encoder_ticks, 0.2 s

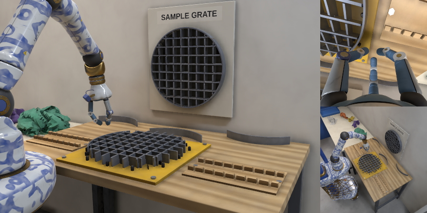R joints 3 28 16 103 -17 46 -50, 539 59 80, 11 -7 -99, 31 95 -3, 21, tips 0 -22 146, 15 9 146, -14 8 146. Torso joints 518. Base. Camera -370 -757 354, 84 52 -18, 52 -85 -2
2081,2369,2227,3219,1852,2566,1482,21,0,-22,146,15,9,146,-14,8,146,518,0,0,2048

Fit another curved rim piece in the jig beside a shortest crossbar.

2001,2427,2168,3127,1849,2517,1686,32,0,-25,147,20,12,147,-21,12,146,518,0,0,2048
